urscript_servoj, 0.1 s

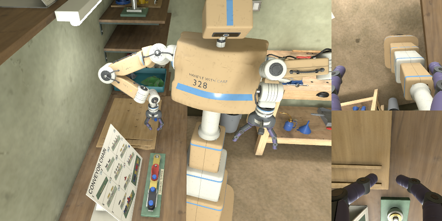R joints 34 69 -112 139 -31 -63 24, 45 -322 106, -1 0 -100, -21 98 0, 28, tips 0 -23 146, 0 22 147. L joints 127 26 -104 107 -83 32 -100, 357 200 444, 0 0 -100, 0 -100 0, 126, tips 0 75 146, 0 -74 147. Torso joints 713. Base. Camera 1121 75 1160, -75 -23 -63, -29 96 0
servoj([0.5934, 1.2095, -1.9628, 2.4279, -0.5368, -1.1064, 0.4194]) # right
rq_move(198) # right
set_thumb([0.000, -0.023, 0.146]) # right
set_index([0.000, 0.022, 0.147]) # right
servoj([2.2093, 0.4486, -1.8081, 1.8717, -1.4516, 0.5602, -1.7534]) # left
rq_move(0) # left
set_thumb([0.000, 0.075, 0.146]) # left
set_index([0.000, -0.074, 0.147]) # left
set_torso([0.713])
set_base([0.000, 0.000, 0.0000])

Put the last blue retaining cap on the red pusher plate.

servoj([0.2790, 1.3330, -1.9334, 2.4285, 0.1602, -1.0752, -0.2658]) # right
set_thumb([0.000, -0.023, 0.147]) # right
set_index([0.000, 0.021, 0.147]) # right
servoj([2.2084, 0.4470, -1.8103, 1.8679, -1.4518, 0.5589, -1.7567]) # left
set_base([0.000, 0.000, 0.0004])
